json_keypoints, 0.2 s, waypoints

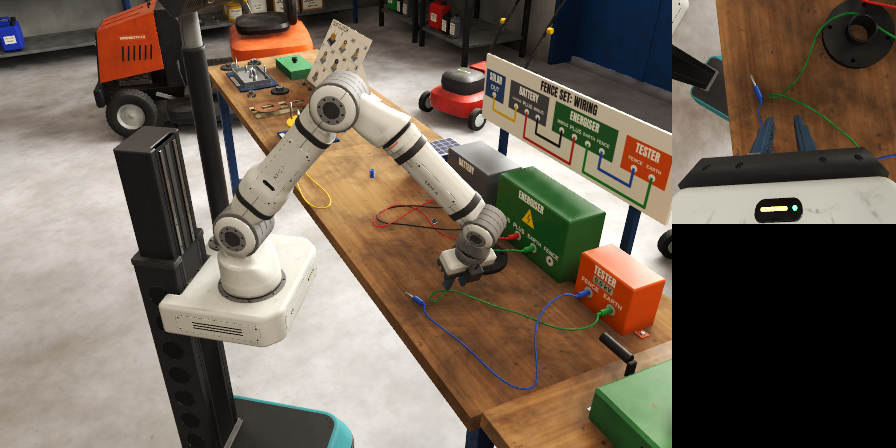R 541 40 947, -24 35 -91, 83 56 0, 28. Base. Camera 608 -1095 1801, -24 82 -53, 96 26 -5
{"arm": {"points": [569.2, -1.5, 1055.4, 521.2, 27.1, 946.6, 560.7, 53.9, 946.7]}, "base": [0.0, 0.0, 0.000]}

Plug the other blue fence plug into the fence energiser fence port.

{"arm": {"points": [545.1, 4.1, 1046.2, 492.5, 23.9, 937.5, 526.7, 57.2, 937.5]}, "base": [0.2, 0.0, 0.000]}
